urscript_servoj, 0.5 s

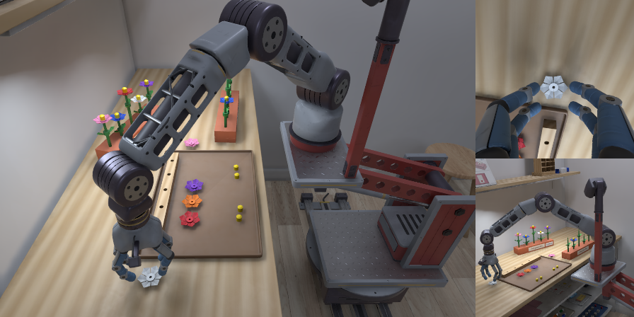R joints -48 51 73 0 56 36, 764 508 47, 0 0 -100, 98 21 0, 46, tips 18 -30 147, 18 31 147, -18 31 147, -18 -31 147. Torso joints 358. Base. Camera 576 927 658, -1 -80 -60, -100 1 1
servoj([-0.8318, 0.8863, 1.2762, -0.0050, 0.9793, 0.6209])
rq_move(163)
set_thumb([0.018, -0.030, 0.147])
set_index([0.018, 0.031, 0.147])
set_middle([-0.018, 0.031, 0.147])
set_ring([-0.018, -0.031, 0.147])
set_torso([0.358])
set_base([0.000, 0.000, 0.0000])

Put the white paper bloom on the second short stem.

servoj([-0.8350, 0.9304, 1.2733, 0.0016, 0.9434, 0.6204])
set_middle([-0.018, 0.030, 0.146])
